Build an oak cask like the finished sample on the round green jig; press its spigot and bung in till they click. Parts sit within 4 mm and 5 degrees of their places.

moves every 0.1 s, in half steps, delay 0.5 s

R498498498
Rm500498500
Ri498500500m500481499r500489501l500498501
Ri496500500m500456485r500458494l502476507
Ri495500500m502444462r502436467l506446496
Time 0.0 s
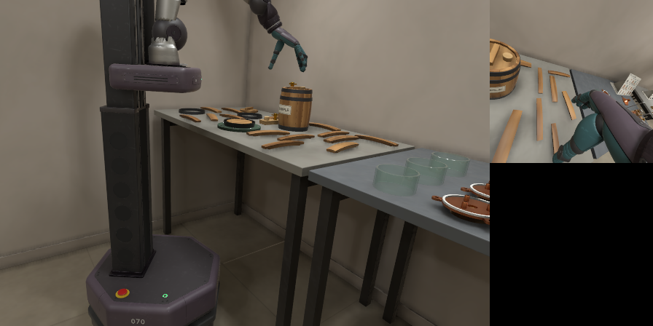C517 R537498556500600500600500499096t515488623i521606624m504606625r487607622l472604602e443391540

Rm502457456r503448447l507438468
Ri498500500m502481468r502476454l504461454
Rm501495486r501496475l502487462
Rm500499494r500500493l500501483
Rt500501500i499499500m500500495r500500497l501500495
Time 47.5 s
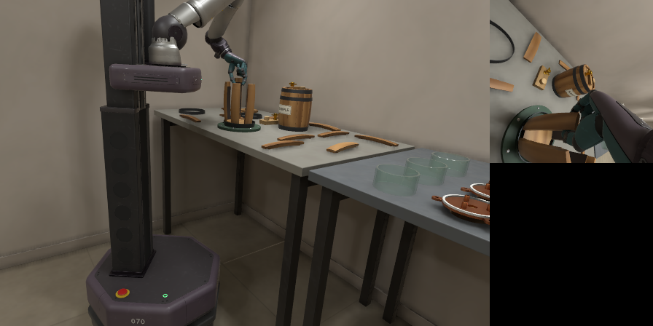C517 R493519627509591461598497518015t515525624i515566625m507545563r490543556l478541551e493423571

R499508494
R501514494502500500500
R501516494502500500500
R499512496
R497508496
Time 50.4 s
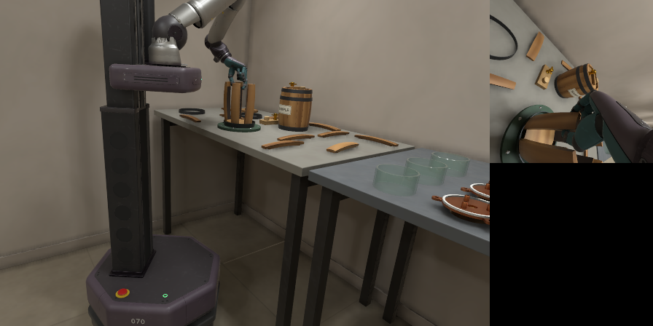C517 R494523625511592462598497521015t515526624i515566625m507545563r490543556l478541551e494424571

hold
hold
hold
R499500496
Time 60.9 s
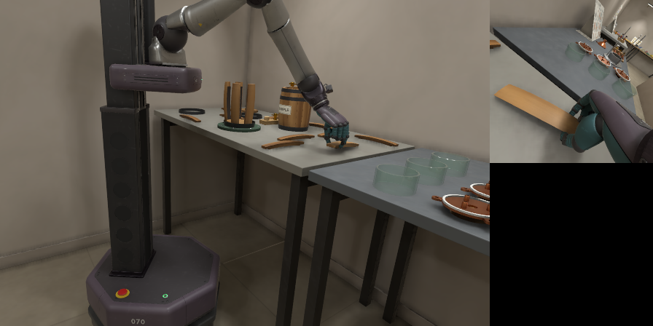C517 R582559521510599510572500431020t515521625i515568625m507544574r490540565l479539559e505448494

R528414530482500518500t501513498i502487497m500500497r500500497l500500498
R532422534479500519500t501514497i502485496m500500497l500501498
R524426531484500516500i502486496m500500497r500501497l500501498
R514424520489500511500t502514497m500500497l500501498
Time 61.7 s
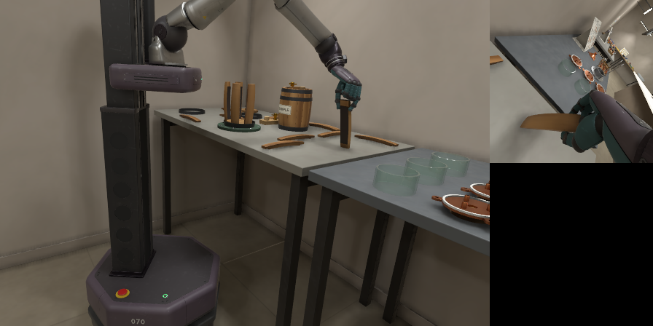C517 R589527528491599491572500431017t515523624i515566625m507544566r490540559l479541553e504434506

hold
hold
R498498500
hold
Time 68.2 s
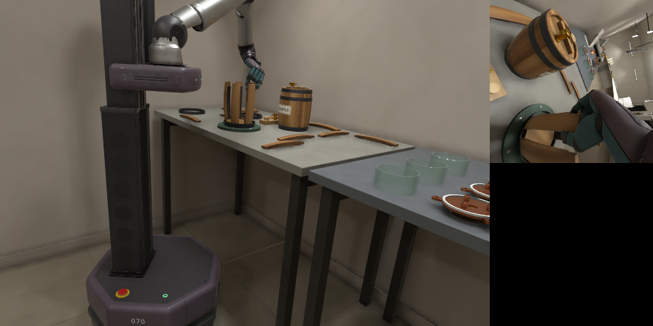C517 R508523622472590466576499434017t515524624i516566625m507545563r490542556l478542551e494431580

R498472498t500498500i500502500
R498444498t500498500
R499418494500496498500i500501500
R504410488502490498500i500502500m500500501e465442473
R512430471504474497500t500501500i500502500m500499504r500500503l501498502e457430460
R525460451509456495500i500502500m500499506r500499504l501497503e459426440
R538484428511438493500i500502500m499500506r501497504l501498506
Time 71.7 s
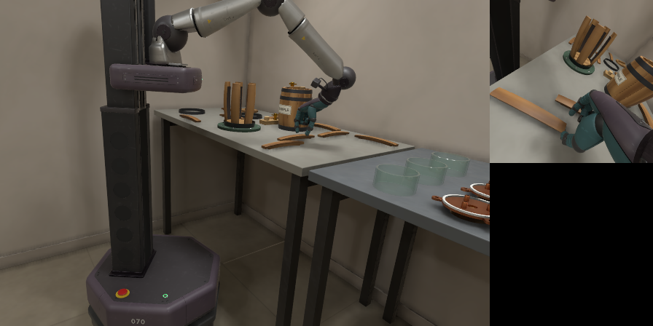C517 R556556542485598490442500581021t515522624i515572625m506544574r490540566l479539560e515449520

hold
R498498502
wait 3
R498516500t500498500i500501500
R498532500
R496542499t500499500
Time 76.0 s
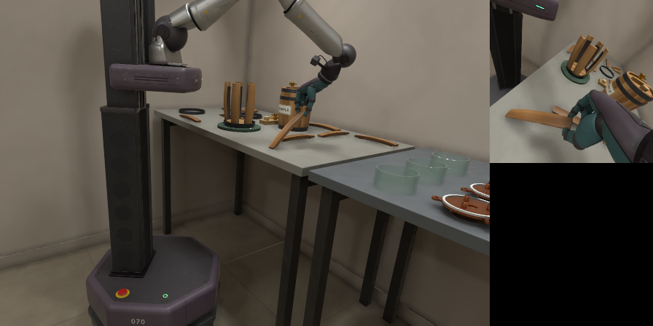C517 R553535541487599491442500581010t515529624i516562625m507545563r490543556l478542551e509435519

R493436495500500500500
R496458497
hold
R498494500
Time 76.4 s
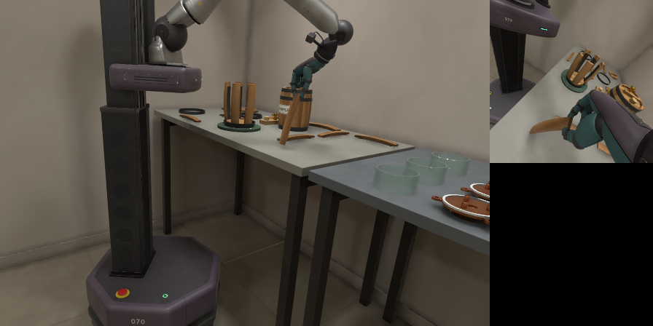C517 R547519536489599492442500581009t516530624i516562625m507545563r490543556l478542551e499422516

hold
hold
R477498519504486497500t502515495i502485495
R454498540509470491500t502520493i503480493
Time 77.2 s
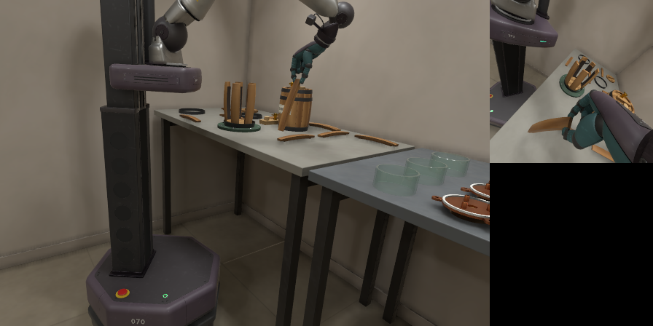C517 R546508536489599492441500581009t516530624i516562625m507545563r490543556l478542551e494416518

R388498600529422492500
R397498593529426496500
R408498583529434498500
R417500578524442501500
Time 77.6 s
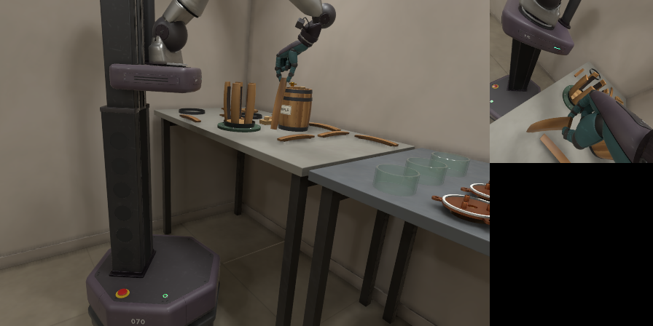C517 R533508549499600500418499558008t516530624i515562625m507545563r490543556l478542551e487410520

R432504572520454503500e507502525
R449506568514468502500
R466510560508480501500t501516495i503482494
R477510551504490501500t501510498i502488497
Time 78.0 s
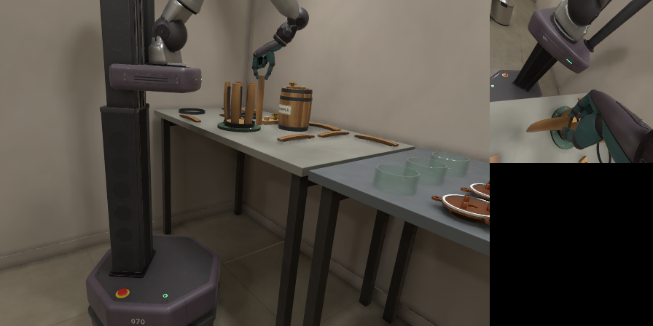C517 R514508568501598518401498513008t516530624i515562625m507545563r490543556l478542551e480404524

R485510538t501508498i502490498
R490508529
hold
Ri501490497
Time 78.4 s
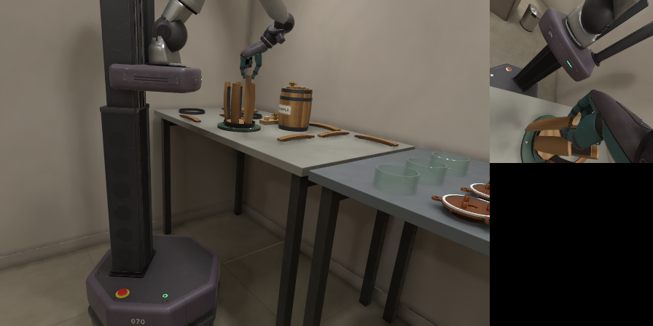C517 R502509582494596528401498485008t516530624i515562625m507545563r490543556l478542551e481404528

R498498500502500500500
hold
hold
hold
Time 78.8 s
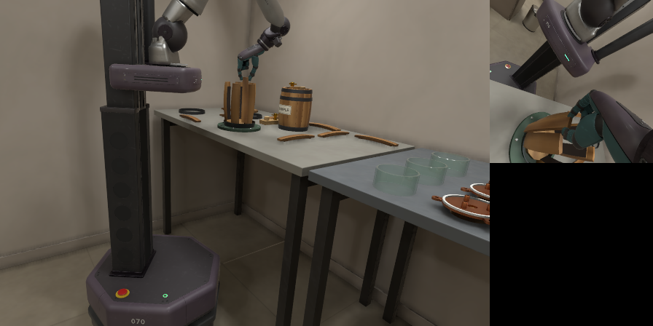C517 R500511589493595529402498482010t516529624i516562626m507545563r490543556l478542551e484406532

hold
R499500496
hold
hold
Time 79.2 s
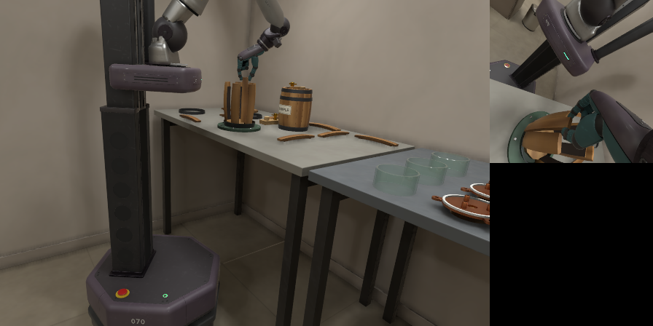C517 R500511590492595530402498482010t516529624i515562626m507545563r490543556l478542551e484406532

hold
R496496499500496502500
R495494505498494502500
R496494512498494502500
R496496516496496499500
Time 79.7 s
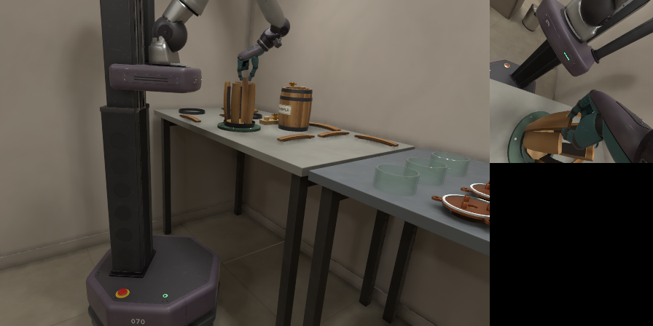C517 R500511589492595530402498482010t516529624i515562626m507545563r490543556l478542551e485406532

R495500520496498499500
R493504521494500499500
R494506517494500499500t499509497
R494506513494500499500
R497504508
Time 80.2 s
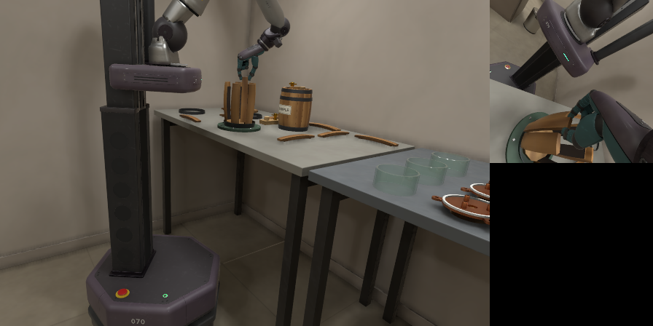C517 R500511590491595528402496480010t516529624i515562626m507545563r490543556l478542551e485407533

R497504504
R498510502
R498514500
R498512498
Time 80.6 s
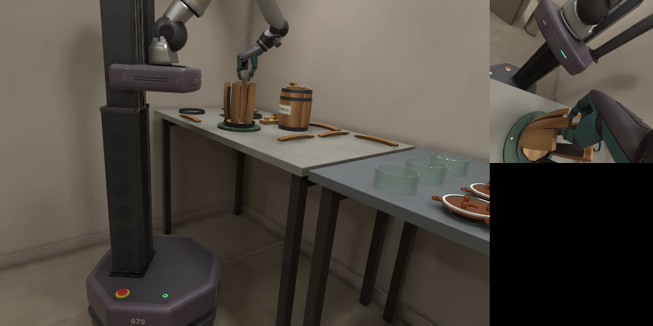C517 R499511594491596525402496479010t516529624i515562626m507545563r490543556l478542551e487408536

hold
hold
hold
R496504499500504498500
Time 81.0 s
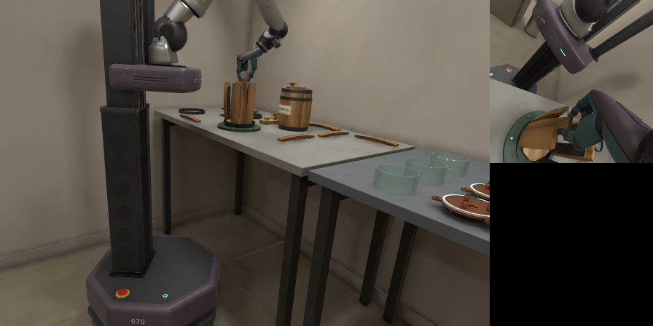C517 R499513595491597524402496479010t515529624i515562626m507545563r490543556l478542551e488409537

R496508499500508498500
R496514499
R496518497
R496516497t501510498
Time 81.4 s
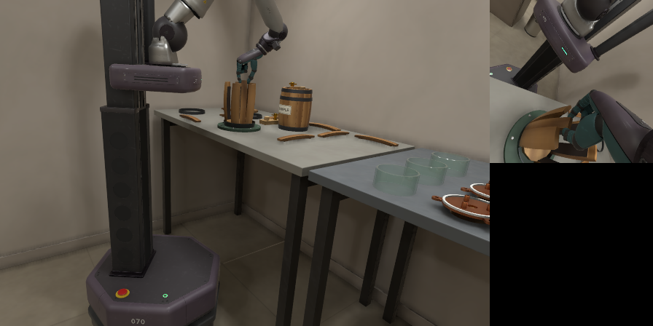C517 R499514595491597524402496479010t515529624i515562626m507545563r490543556l478542551e489410537

R498510498
hold
hold
Rt502512497i502489496
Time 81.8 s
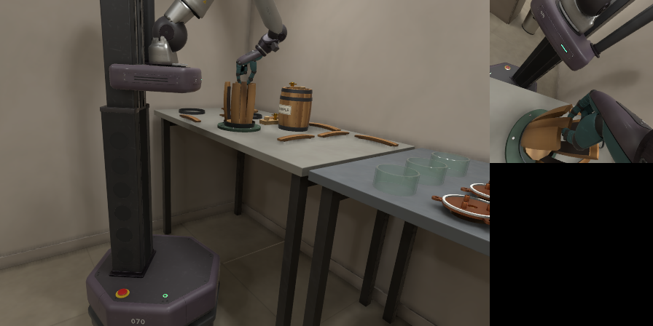C517 R499516596492597524402496483010t515529624i515562626m507545563r490543556l478542551e489410537

Rt502514496i502487495
Rt502516495i502485495
Rt502519494i503483494
R496500497t502520493i503481493
Rt501513496i502487496
Rt500503499i500497499
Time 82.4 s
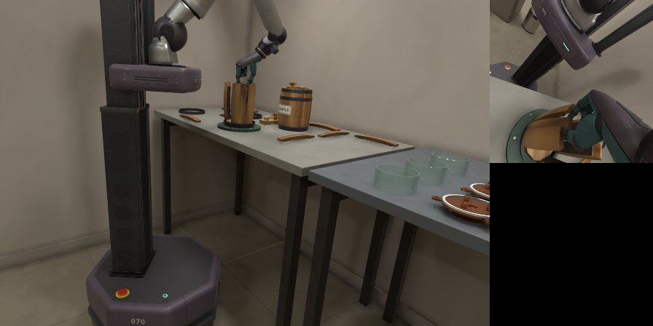C517 R499518596492597524402496483010t515529624i515562625m507545563r490543556l478542551e491411537

R498490500t500498500i500501500
R497468504t500496500i500504500
R499446506500502500500t500493500i500508500m500500501r500499501l500500501
R503438504498508498500t500493500i500508500m500498504r500498503
R512446500496518499500t500497500m500499506r500496505l501498505
R527466495494538499500i500502500m500500506r500498506l500499503
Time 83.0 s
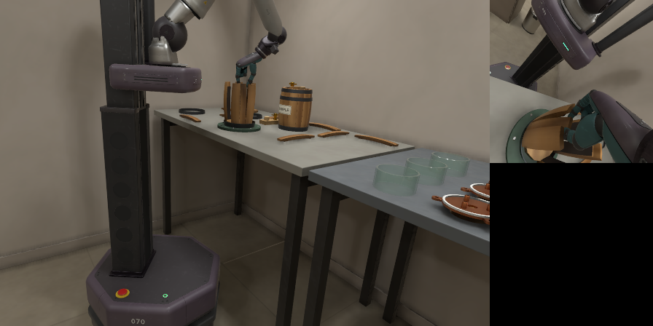C517 R498518596492597524402496483009t515529624i515562625m507545563r490543556l478542551e491411537

R541484491492556499500m499500506l501498506
R554494487488572500500m499500505r500499503e483488490
R560498488488580502500t500500501m500500502r500500502l501499504
R564498486487586504500m500500502r500500502
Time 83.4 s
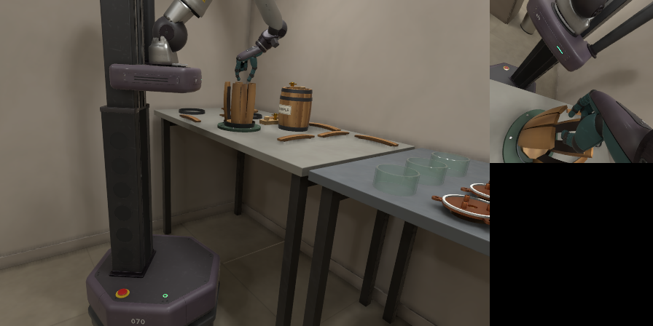C517 R499511597493597524401497484019t515523624i515569625m507545564r490542557l478542552e487408536

R566500487487586504500m500500502
R566502487489586507500r500500502
R564506488489586507500
R562514488491586509500
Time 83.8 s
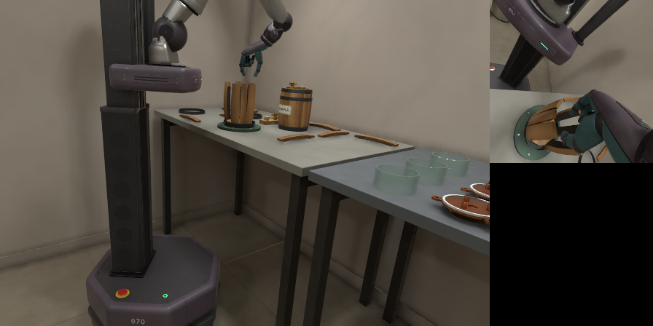C517 R506506595500598519401497515020t515522624i515572625m506544572r490540563l479539558e483405534

R560522488492584511500
R558530487494584511500
R556536487494586511500
R554538487496586512500e507504507
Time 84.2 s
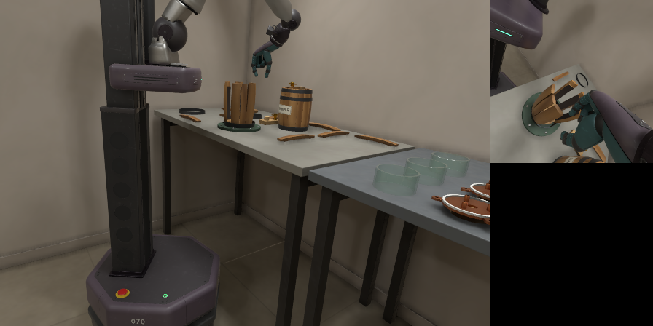C517 R518507593504599510423497564020t515522625i515572625m506543574r490540565l479539559e481404532

R556538487498586512500e511506508
R556538487502584512500e513508506
R556538485504586513500
R554538485504586513500
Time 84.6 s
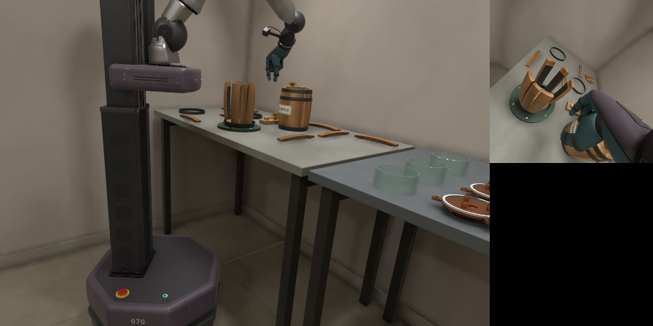C517 R530510591500600503466497594020t515522625i515572625m506543574r490540566l479539560e482404532

R554540485507586511500
R554538487507584511500
R554538485509584509500
R552540487511584508500
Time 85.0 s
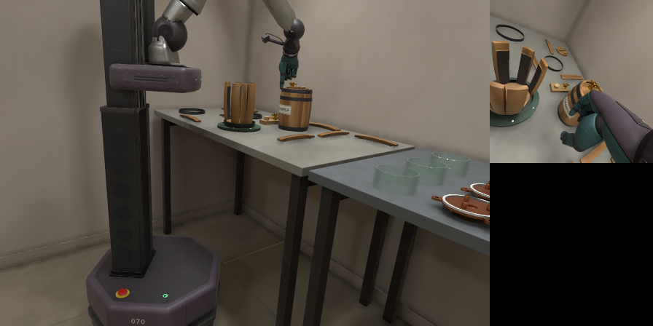C517 R540518589493600503520498598020t515522625i515572625m506543574r490540566l479539560e484406533

R550542484511586506500
R549542482511586506500e562584383
R551534482514586504500e561594401
R554532487514586500500e556588441
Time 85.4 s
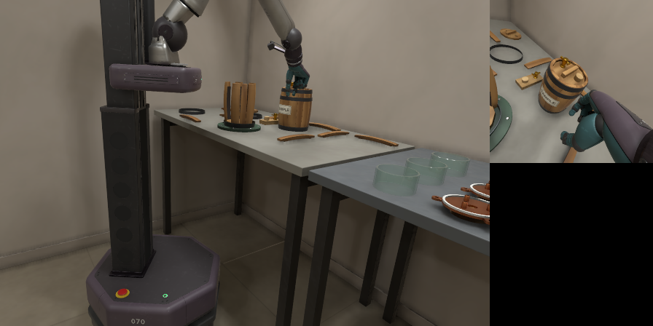C517 R550525587489599512568499574020t515522625i515572625m506543574r490540566l479539560e487408533

R554534489514586498500e553580479
R552538487513586496500e553574511
R550538488513586496500e550568531
R550538488513586494500
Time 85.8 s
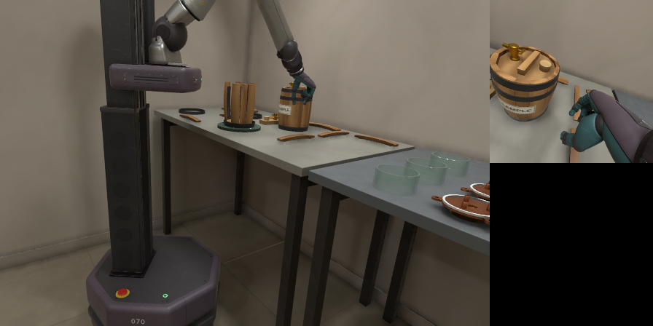C517 R560533584493597523596500529020t515522625i515572625m506543574r490540566l479539560e496418520

R548542490511584491500
R541546491509574491500
R533550494507560493500
R521554495503540494500
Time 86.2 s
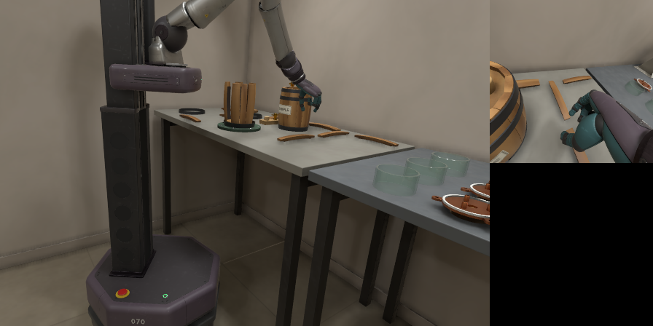C517 R570539582508594532597500476020t515522625i515572625m506543574r490540566l479539560e505432513

R509552495501522496500
R503534496
hold
hold
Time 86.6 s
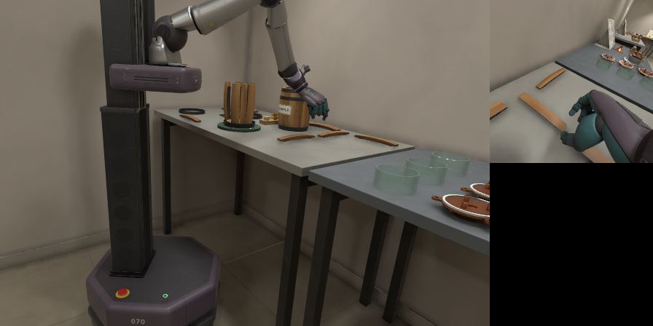C517 R580547581528591530572500431020t515522625i515572625m506543574r490540566l479539560e514444522

hold
hold
hold
R498496500
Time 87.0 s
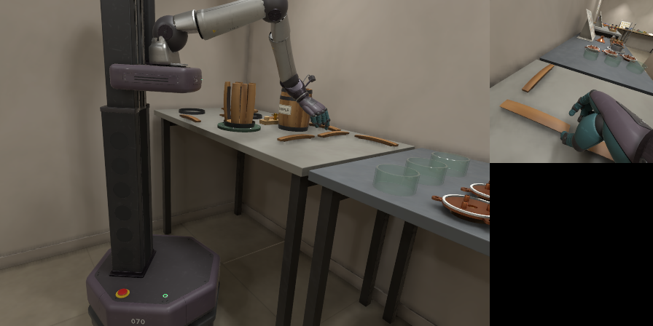C517 R583556580536590525558500419020t515522625i515572625m506543574r490540566l479539560e517453528

hold
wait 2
R498514500t500498500i500501500
R498532500
R498542500
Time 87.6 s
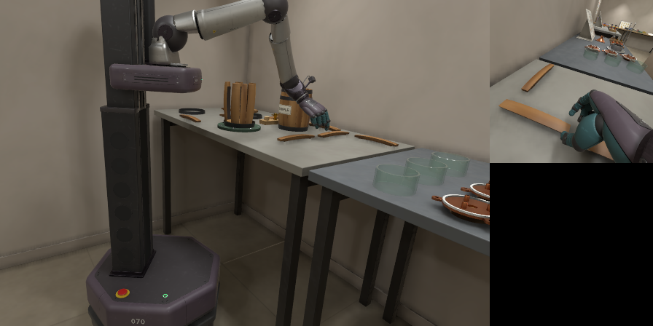C517 R583556580536590525558499419020t515522625i515572625m506543574r490540566l479539560e518453528

R498538498502500500500
R498524498
Re503514494
hold
hold
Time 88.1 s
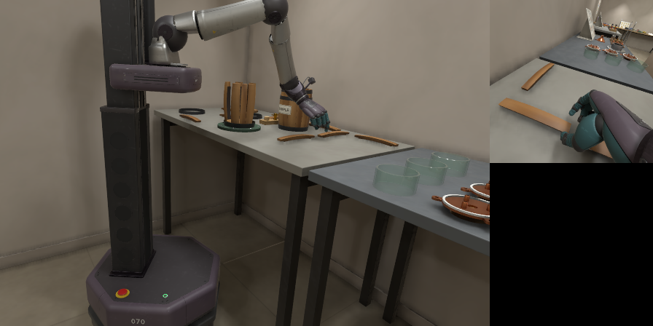C517 R583559580536590525558499419022t515521625i515573625m506544574r490540566l479539560e518455529

hold
Rt500507500i499495500
hold
Ri500495500
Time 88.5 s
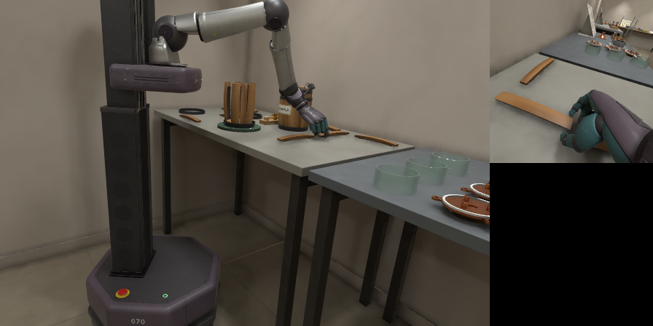C517 R583564580536590526558500419023t515520625i515573625m506544574r490540566l479539560e519459530

Rt500506500i500494500
Rt500505500i500494500
Rt500505500i500494500
Rt500503499i500496499
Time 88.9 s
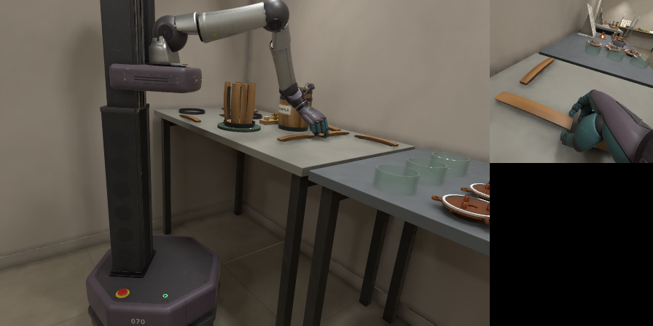C517 R583564580536590526558500419019t515523625i515571626m506544574r490540566l479539560e519459529

R498500498t501508498i501492498m500500498r500501498l500500499
Rt501512496i502488496m500500497r500500497l500500497
Rt501514496i502487496m500500497l501500497
Rt501515496i502486496m500500497r500500497
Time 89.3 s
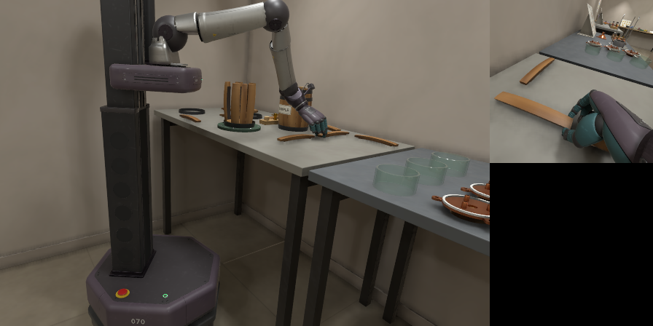C517 R583564580536590526558500419011t515529625i515566626m506544574r490540566l479539560e519459529

Rm500500497r500500497l501501497
Rm500500497
Rt501514496m500500497r500500497
Rm500500497r500500497l500500498
hold
R498494500m500500497r500501498l500500498
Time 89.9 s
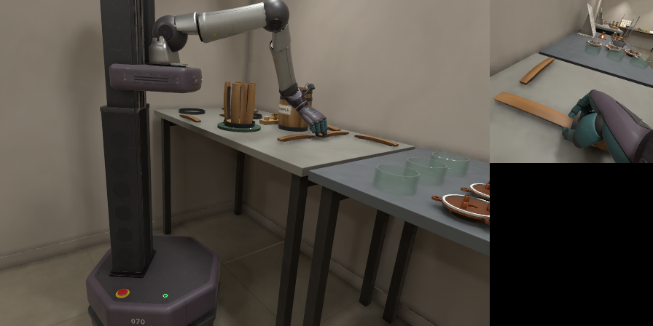C517 R583564580536590526558500419009t515530625i515564625m506544571r490540563l479539557e519459529

R500470500497500504500
R502442502495500505500
R504416503493500509500m500501498r499501499l500501499
R506402503492500511500
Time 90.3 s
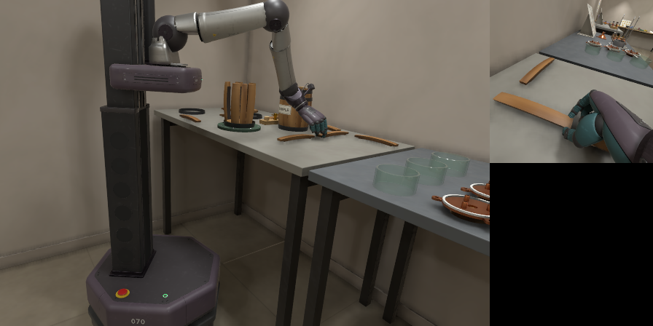C517 R583564580536590526558500419009t515531625i515564626m506544567r490540559l479540554e519459529

R509394505492500513500
R513392510490500513500t502514496r500501499l500501499e484454500
R518394515490500515500
R524396517488500515500
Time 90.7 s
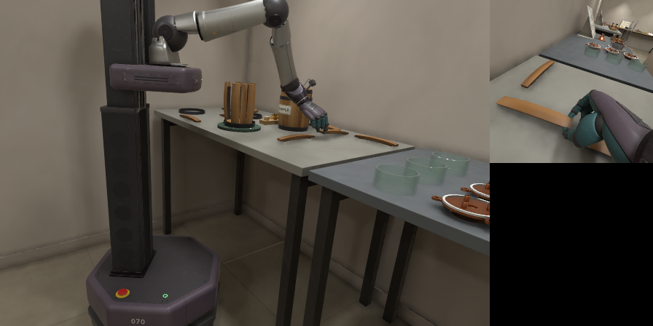C517 R583558580534591524558500419009t515531625i515564626m506544564r490541558l479540552e518456529

R533402525487500519500
R539408529485500520500
R535414525488500517500
R524418517492500511500
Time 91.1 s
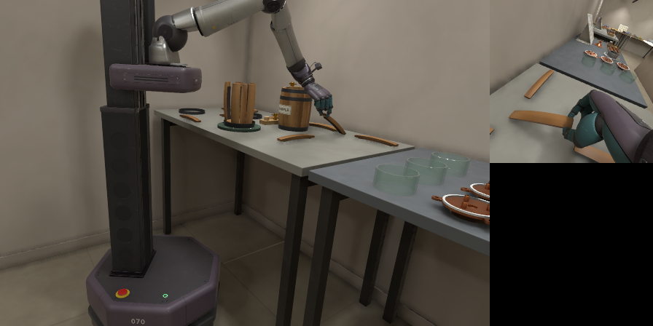C517 R585540582526595519558500419009t515531625i515564626m506545563r490542557l478541551e515445529

R511422508495500505500
R504432503
R498456498
R498478498
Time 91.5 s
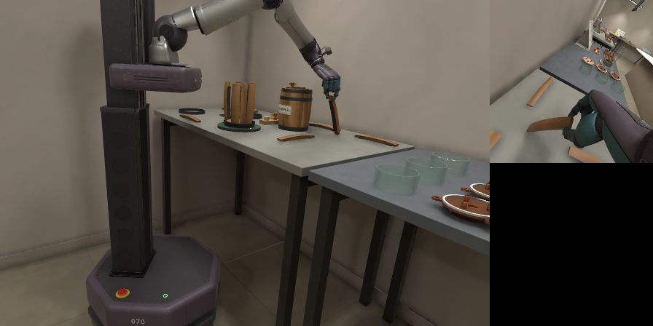C517 R591523586515598511558500418009t515531625i515564626m506545563r490542556l478542551e514442534

hold
hold
R472498500495494505500t502516495i503484495r500501500
R443498505488486515500t503521493i504479493
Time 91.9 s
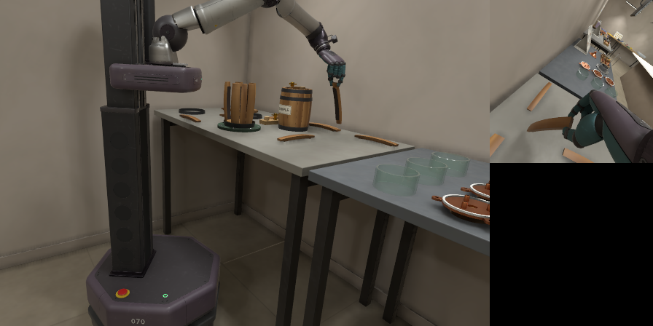C517 R594510588511599508558500418009t515531625i515564626m506545563r490542556l478542551e513440539

R404496508479476523500t503522492i504478492
R377496512472468529500
R361498514468464530500
R357498515468462528500
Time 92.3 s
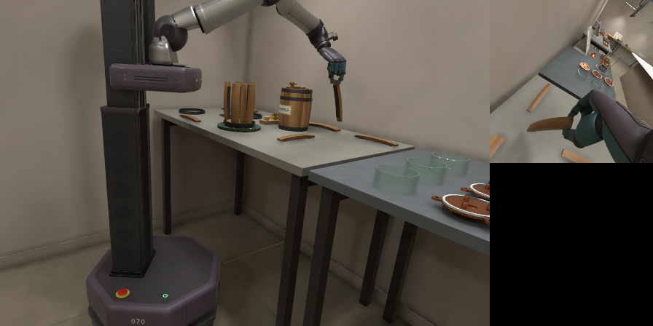C517 R594509588511599508558500419009t515531625i515564626m506545563r490542556l478542551e512439539

R356500523471462522500
R356498536476462517500
R366498549480464512500e482480530
R383498563485466508500
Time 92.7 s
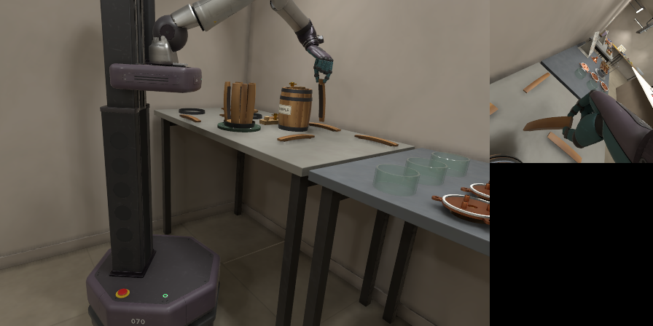C517 R576508589497600495570499429008t515531624i516563626m506545563r490543556l478542551e510434538

R399500581489466505500
R410498599494466503500
R429498612498472502500
R447498614500480500500
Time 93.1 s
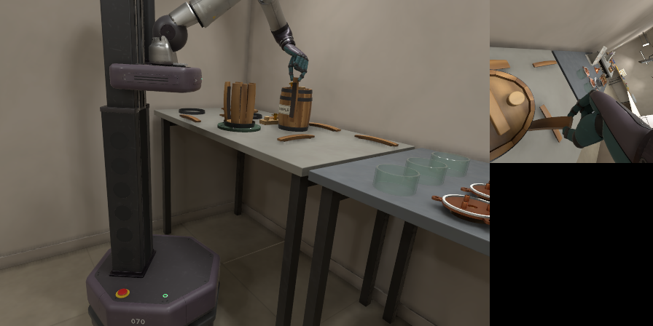C517 R550508594487596475585498448008t515532624i516564626m506545563r490543556l478542551e505426540

R461498598
R463498580
R454498573
R440498575e467512578
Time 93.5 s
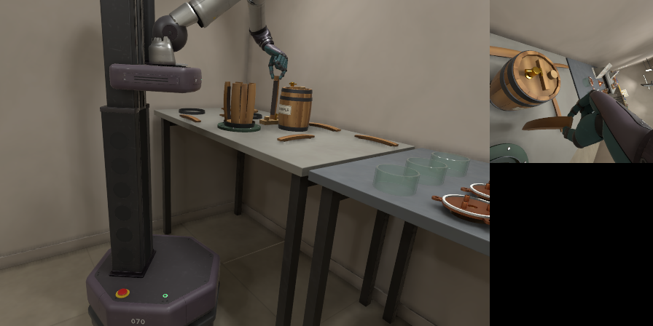C517 R532508609491594467594497467008t515532624i516564626m506545563r490543556l478542551e503425550

R423498566e460502573
R413498549e454488559
R416502513e459476533
R425506484e471472508
